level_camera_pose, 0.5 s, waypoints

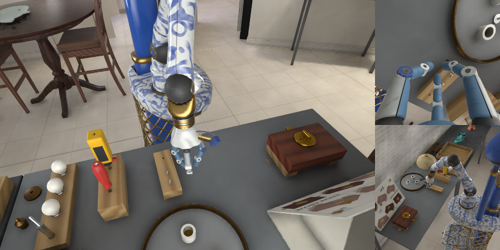R -23 554 420, 6 98 -20, -87 -5 -50, 21, tips 0 -18 147, 16 9 147, -16 9 147. Base. Camera 649, -4 68 74, 100 5 0
R494639355506598480413495450021t500500500i500500500m500500500 B500500500

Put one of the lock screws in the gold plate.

R478646350501600501416501446021
